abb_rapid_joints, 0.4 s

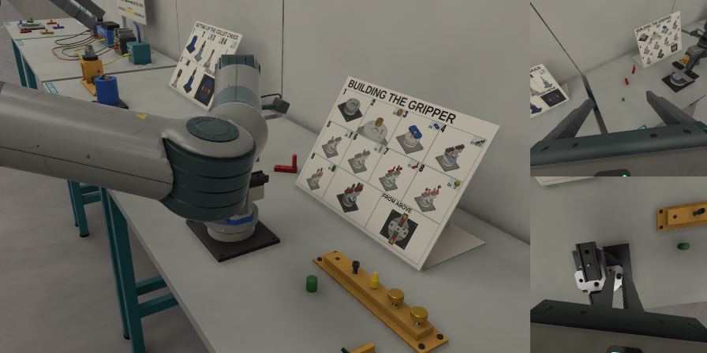R joints 75 38 -78 102 -101 95 78, 602 -198 891, 0 0 -100, -27 -96 0, 16. L joints 53 71 -8 144 -94 93 40, 481 331 1194, 71 -24 -66, -36 -93 -4, 128. Torso joints 701. Base. Camera 229 -941 1353, 45 78 -43, 87 -50 0
T_ROB_R: MoveAbsJ [74.5,38.4,-77.5,102.5,-101.2,95.2,78.1], vmax, fine, tool0;
T_ROB_R: g_MoveTo 16.4;
T_ROB_L: MoveAbsJ [53.4,70.7,-7.5,144.1,-94.2,93.2,40.1], vmax, fine, tool0;
T_ROB_L: g_MoveTo 128.0;
Set_torso [700.7];
Set_base [0.0,0.0,0.0];

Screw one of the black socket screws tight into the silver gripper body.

T_ROB_R: MoveAbsJ [76.9,39.1,-81.0,102.7,-99.7,92.6,15.8], vmax, fine, tool0;
